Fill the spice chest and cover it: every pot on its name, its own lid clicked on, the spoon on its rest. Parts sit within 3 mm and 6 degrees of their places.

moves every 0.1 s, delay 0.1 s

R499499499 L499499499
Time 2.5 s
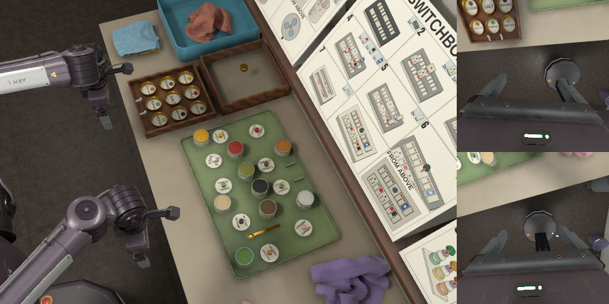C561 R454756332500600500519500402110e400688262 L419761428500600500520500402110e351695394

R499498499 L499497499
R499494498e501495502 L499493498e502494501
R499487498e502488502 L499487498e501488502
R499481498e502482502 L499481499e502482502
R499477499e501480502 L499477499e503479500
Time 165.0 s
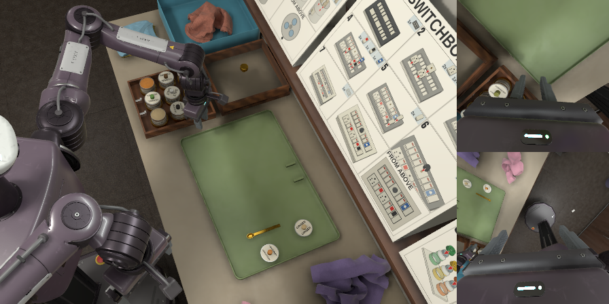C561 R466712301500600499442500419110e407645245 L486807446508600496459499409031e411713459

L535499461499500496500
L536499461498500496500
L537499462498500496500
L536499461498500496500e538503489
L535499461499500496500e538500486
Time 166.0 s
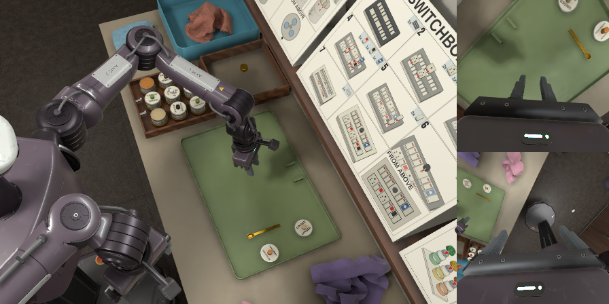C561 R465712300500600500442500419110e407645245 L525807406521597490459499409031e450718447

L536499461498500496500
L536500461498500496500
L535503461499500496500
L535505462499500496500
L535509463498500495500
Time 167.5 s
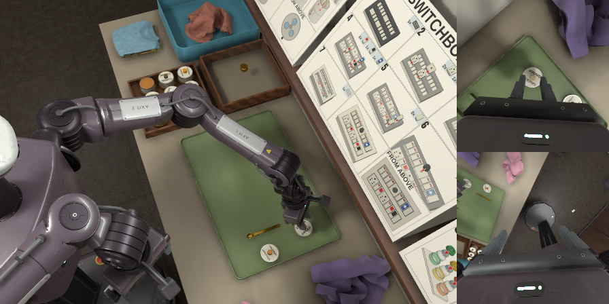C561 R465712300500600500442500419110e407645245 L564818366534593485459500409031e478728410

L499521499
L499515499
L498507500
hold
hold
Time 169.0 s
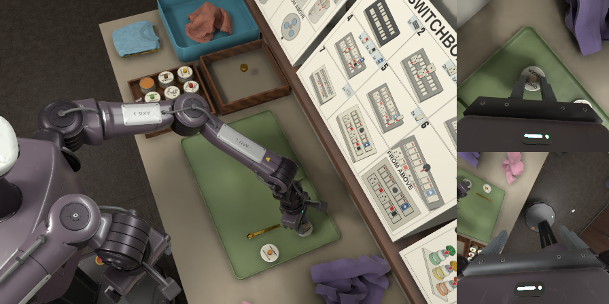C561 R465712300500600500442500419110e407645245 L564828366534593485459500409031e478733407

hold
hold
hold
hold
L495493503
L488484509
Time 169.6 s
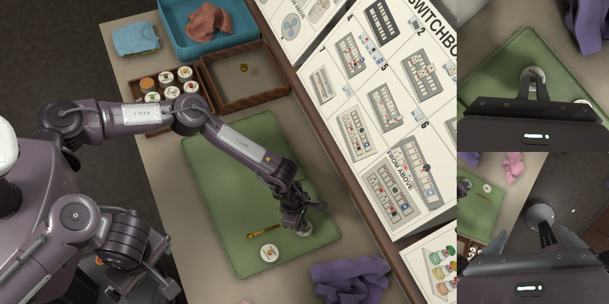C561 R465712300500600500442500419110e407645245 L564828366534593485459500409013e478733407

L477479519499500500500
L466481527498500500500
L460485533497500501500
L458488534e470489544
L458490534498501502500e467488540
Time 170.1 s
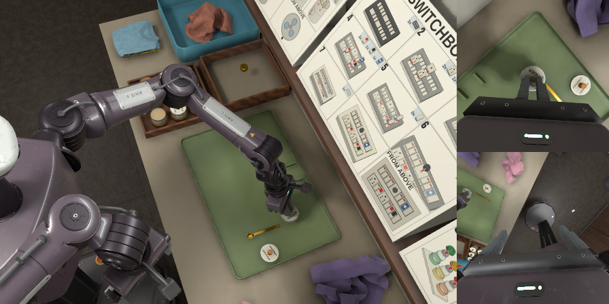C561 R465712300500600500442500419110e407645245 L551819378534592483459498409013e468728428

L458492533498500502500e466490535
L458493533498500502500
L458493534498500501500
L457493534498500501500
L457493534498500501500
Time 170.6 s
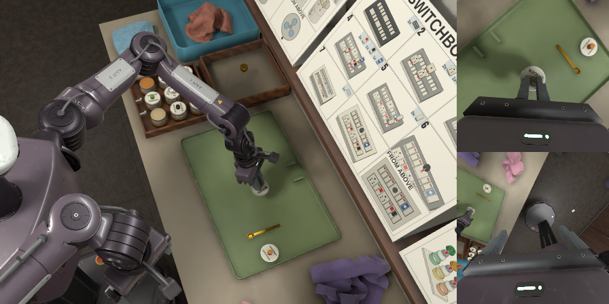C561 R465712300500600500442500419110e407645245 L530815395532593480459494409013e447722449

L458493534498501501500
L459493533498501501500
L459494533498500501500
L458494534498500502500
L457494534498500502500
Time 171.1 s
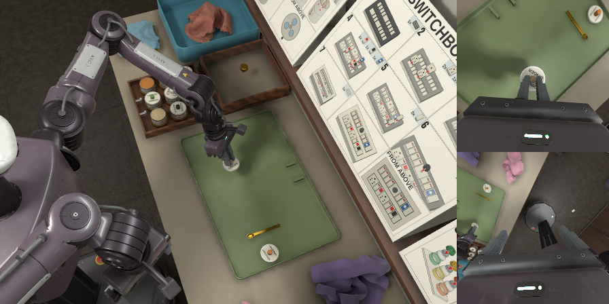C561 R465712301500600500442500419110e407645245 L507811414531592476459490409013e421715459

L458494534498500501500e456489501
L458496533498500501500
L458496533
L458496534498500501500
L458496534498500501500
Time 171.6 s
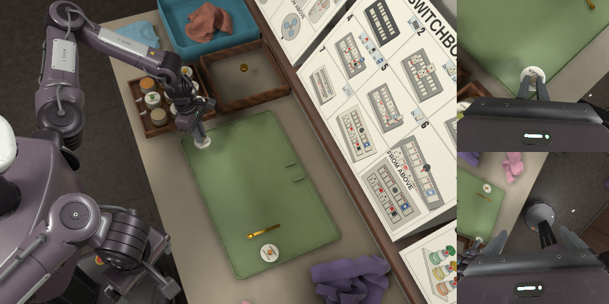C561 R465712301500600500442500419110e408645245 L484809433529592473459486410013e397708458

L458497534498500501500e472490491
L458499534498500501500
L458500534498500501500
L457501534498500501500
L461504531
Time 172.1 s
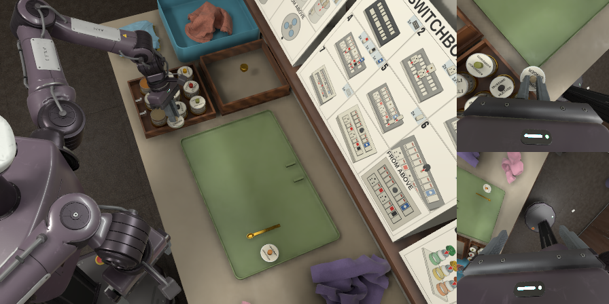C561 R465712301500600500442500419110e408645245 L461808452527591469460482410013e382701453

L470508525499500501500
L480508516
L491504506
hold
hold
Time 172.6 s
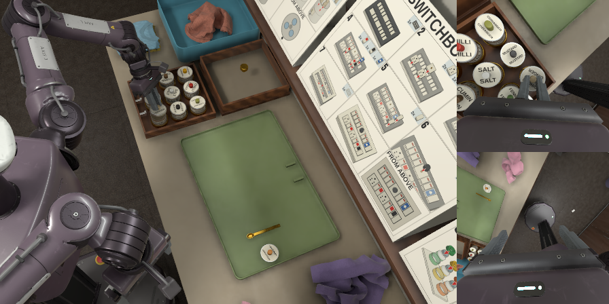C561 R465712301500600500442500419110e408645245 L445811466526591467460479411013e380698452

hold
hold
hold
hold
hold
hold
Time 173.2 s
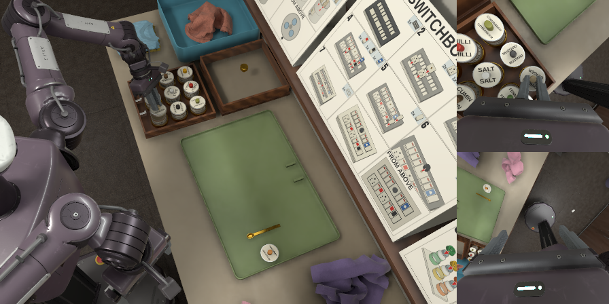C561 R465712301500600500442500419110e408645245 L445811466526591467460479411013e380698452

L499506498
L498513498501500499500
L496510496504500498500
L495503494507500497500e484501493
L496501494511500495500e479500490
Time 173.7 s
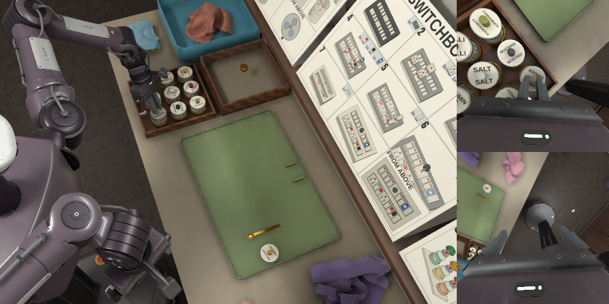C561 R466712301500600499442500419110e408645245 L445815465527591469460482410013e380700452

L498504496514500493500
L499509498509500496500
L499514500503500499500
L499513500
hold
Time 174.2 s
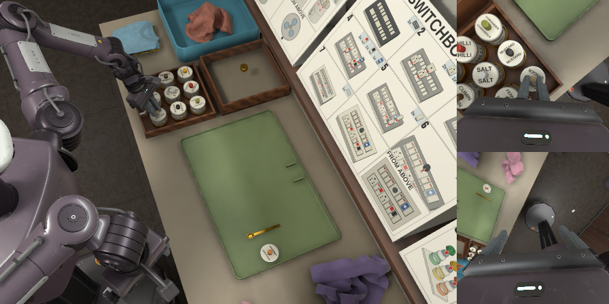C561 R465712300500600500442500419110e408644245 L445817464536592485459501409014e372700449

hold
hold
L498503500
L499495500
L499494500
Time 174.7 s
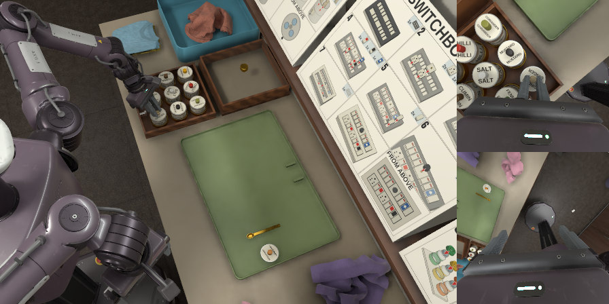C561 R465712300500600500442500419110e408645245 L445817464535592485459501409014e372700448

hold
hold
hold
hold
hold
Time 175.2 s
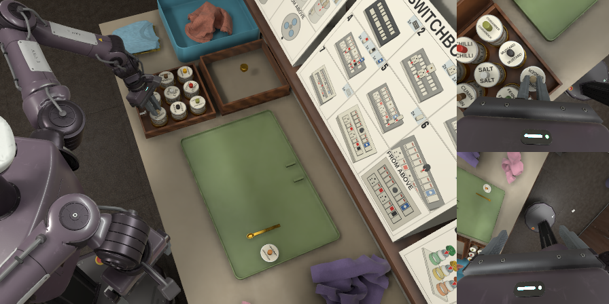C561 R465712300500600500442500419110e408645245 L445816464534593485459501409014e372699448

L499502499500500500517
L499504499
hold
hold
hold
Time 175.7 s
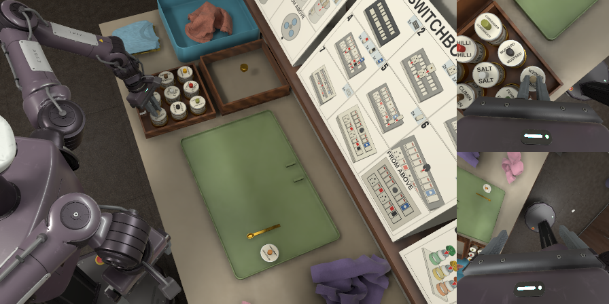C561 R465712301500600500442500419110e408645245 L445817464534593485459500409020e372699448

hold
hold
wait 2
L500485497
L504472493500500501500
L514475479501500502500
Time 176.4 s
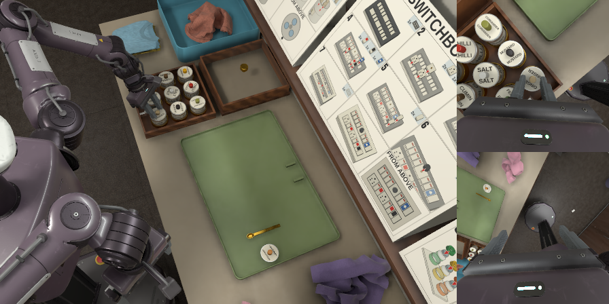C561 R465712301500600500442500419110e408645245 L445816464534593485459500409031e372698448

L526487464501500502500
L532495457501500502500e514510510
L534499456501500502500e521513514
L533500457501500502500e527513516
L532500457501500502500e533516516
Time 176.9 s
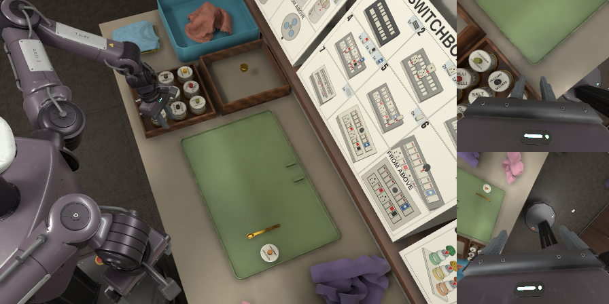C561 R465712300500600500442500419110e408645245 L459808446531594487459500409031e376699450

L532499456501500502500
L532499455501500502500
L532499456501500502500
L533500456501500502500
L533500457501500502500
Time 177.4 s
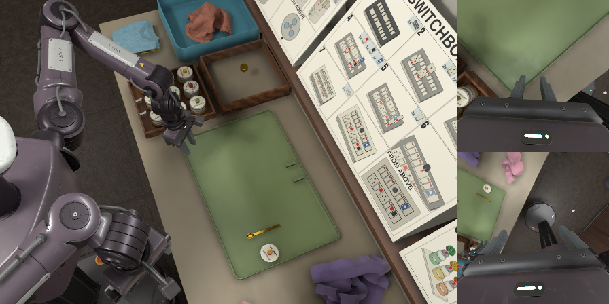C561 R465712300500600500442500419110e407645245 L477808422527596489459500409031e399708459

L532499457501500502500
L532499456501500502500
L532500456501500502500
L532500456501500502500e561513479
L532499456501500502500
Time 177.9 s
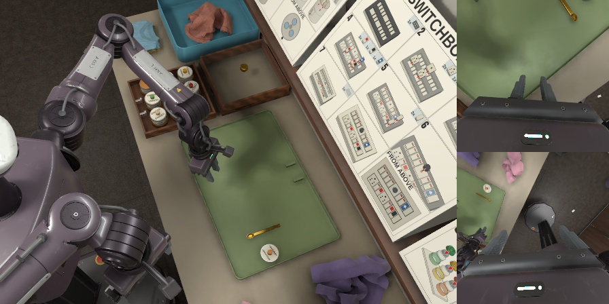C561 R465712301500600499442500419110e407645245 L496809399522597490459500409031e432718456

L533499456501500502500
L532500456501501502500
L532499456501501502500
L532500456501500502500
L532502456501500502500
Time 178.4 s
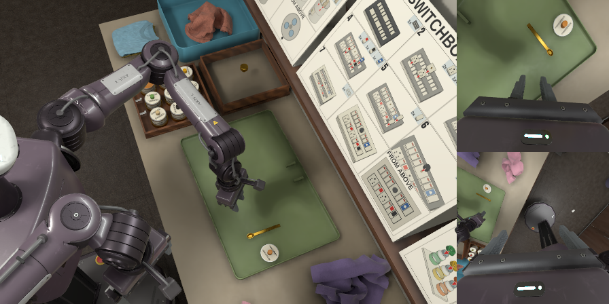C561 R466712300500600499442500419110e407645245 L515809375518598492459500409031e460723438

L531504457501500502500
L531508458501500501500
L530512460501500501500e526504444
L523517468501500501500
L516518478
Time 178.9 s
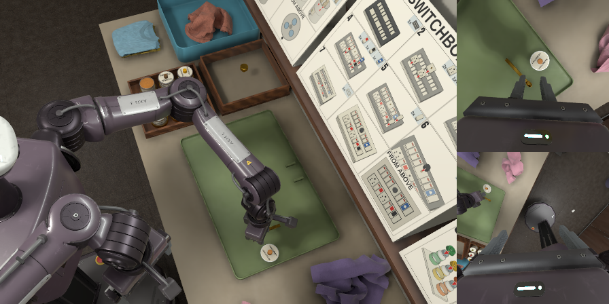C561 R465712300500600499442500419110e407645245 L531812353514599494459500409031e478727411

L507513490
hold
L499500501
L499499501500500500500
hold
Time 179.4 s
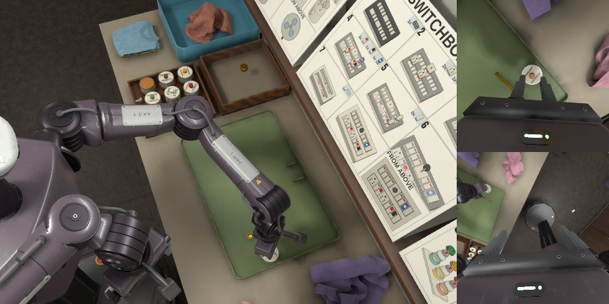C561 R465712300500600500442500419110e407645245 L538819345513599494459500409031e481729402

hold
L498512500
L497523501
L497522501
L498514500
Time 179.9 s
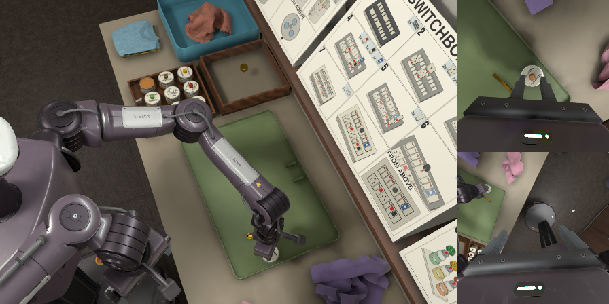C561 R465712300500600500442500419110e407645245 L537824346513599495459500409031e480731401

L499507501
L499502501
hold
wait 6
L498499501500500500470
hold
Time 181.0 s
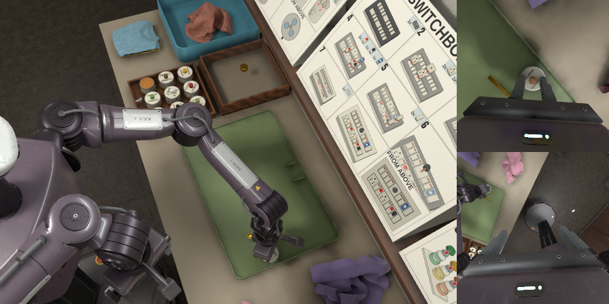C561 R465712300500600500442500419110e407645245 L537828346513599494459500409031e480733400

L499499500
hold
hold
hold
L496494504
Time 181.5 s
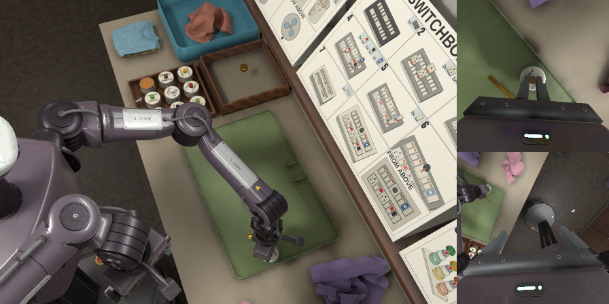C561 R465712300500600500442500419110e407645245 L537828346513599494459500409014e480733400

L491484511
L484479523499500500500
L476481534498500501500e487490543
L471485541498500501500e482489547
L470489543498500501500
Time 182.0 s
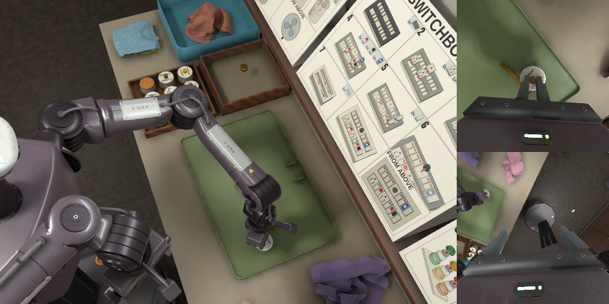C561 R465712300500600500442500419110e407645245 L531821355513599493459499409013e476730414

L470491543
L470492543499500501500
L469493543499500501500
L470493542498500501500
L470493542498500501500
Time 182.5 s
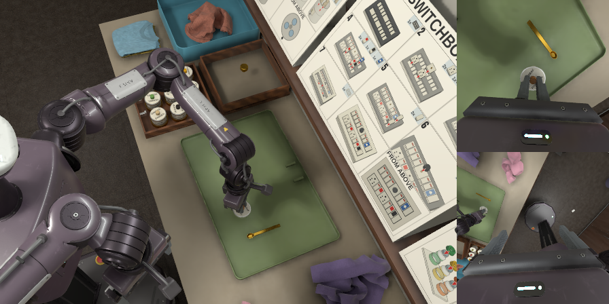C561 R465712300500600500442500419110e407645245 L514816379512599490459496409013e459725439

L470494542
L470494542499500501500
L469494542498500502500
L470494542
L470494542499500501500
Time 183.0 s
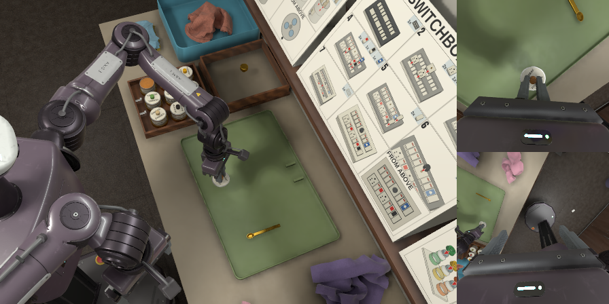C561 R465712301500600500442500419110e407645245 L498813403510599487459492409013e436720454

L469495543499500501500
L470495543498500501500
L470495542
L470495543499500501500e463490502
L470495543499500501500
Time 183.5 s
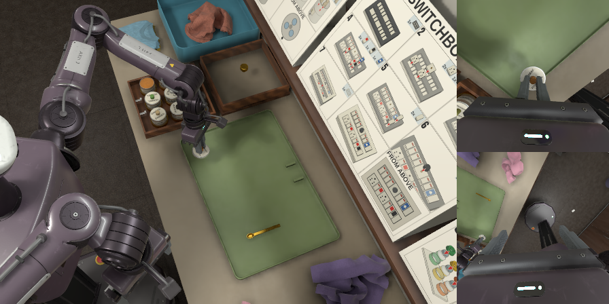C561 R465712301500600500442500419110e407645245 L482811427508598484459489409013e412712459

L470495542499500501500
L469496542499500501500
L470496543498500500500
L469497543
L470497543499500501500
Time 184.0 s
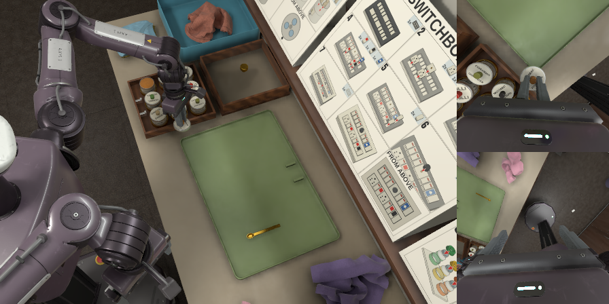C561 R465712301500600500442500419110e408645245 L467809449507598481459486410013e395706458

L470498542
L470498542499499501500e495498498
L469499543499499501500
L470500543499500501500
L469501543499500501500
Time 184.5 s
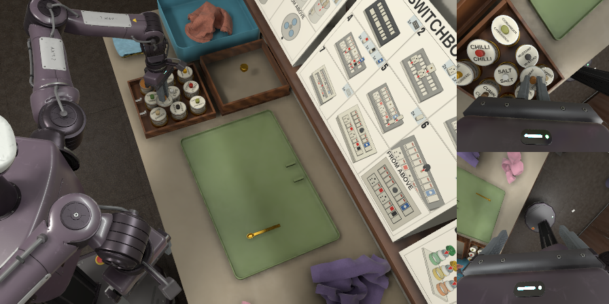C561 R465712301500600500442500419110e408645245 L449808475506597478460482410013e389703456

L470502542499500501500
L473505538499500500500
L478509530499500500500
L485508519
L493503508
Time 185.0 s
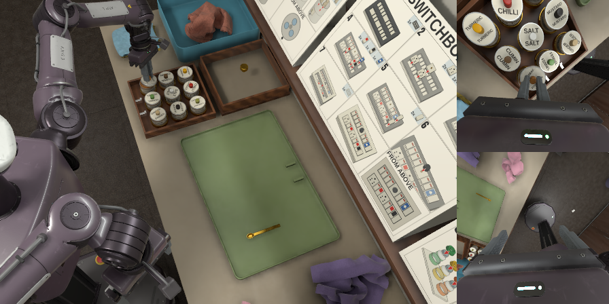C561 R465712301500600500442500419110e408645245 L434811497505597475460479411013e397703458

L498499501
hold
hold
hold
hold
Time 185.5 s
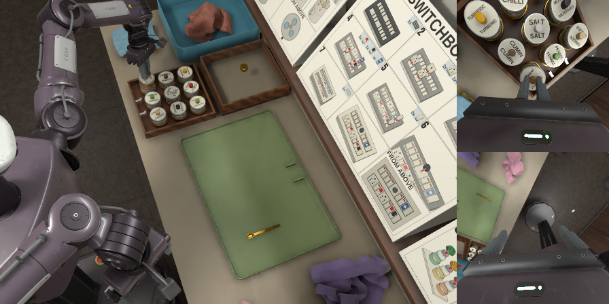C561 R465712300500600500442500419110e408645245 L433812499505597476460479411013e398704458

L499500498
hold
hold
hold
L499506499
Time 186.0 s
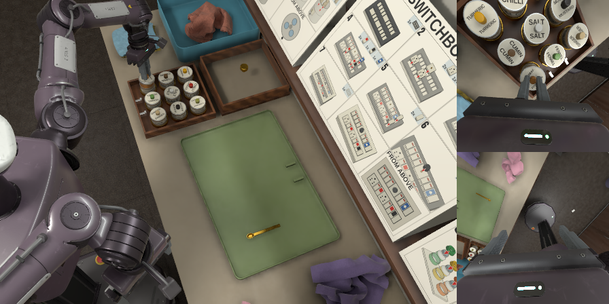C561 R465712301500600500442500419110e408645245 L433812499505597476460479411013e398704458

L499513499
L497510496503500499500
L496503493507500497500
L496501494512500494500
L497503496515500493500e465498490
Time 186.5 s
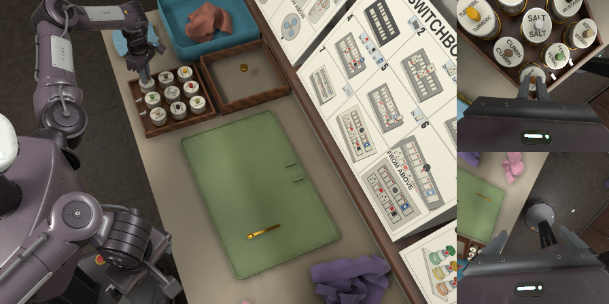C561 R466712301500600499442499419110e408645245 L432816498508598483459487409013e394704457

L498509498509500495500
L500513500
L499514501500501501500
hold
L499512500
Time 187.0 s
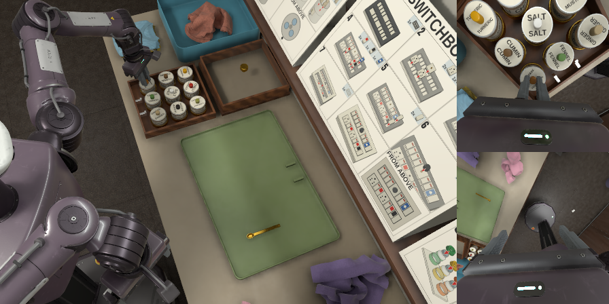C561 R465712299500600500442500419110e408645245 L432818498514599495459501409014e385704455

hold
L499510500
L499503500
L499496500
L499494500
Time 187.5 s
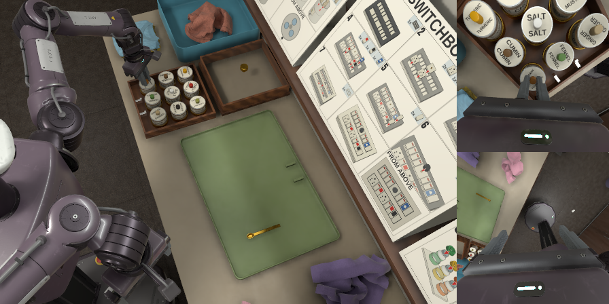C561 R465712300500600500442500419110e408645245 L432818498513599495459501409013e384703455

hold
hold
hold
hold
hold
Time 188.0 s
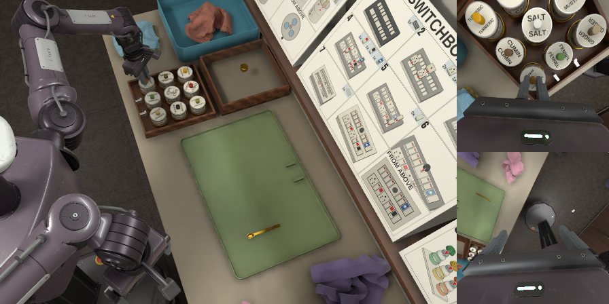C561 R465712300500600500442500419110e407645245 L432816498513599495459501409013e384702454

L500502499500500500517
L500504499
L499502499
hold
hold
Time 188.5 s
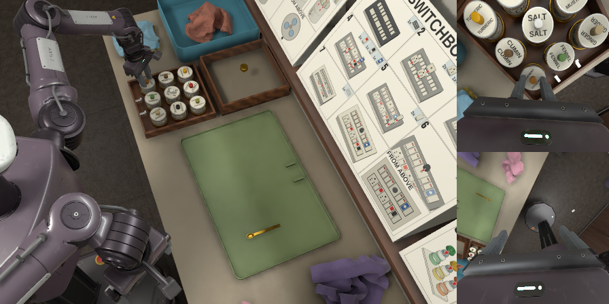C561 R465712301500600500442500419110e408645245 L432818498513599495459500409030e384703454

hold
hold
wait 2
L500485498500503500492
L503471495500507500500
L513469483500513501500
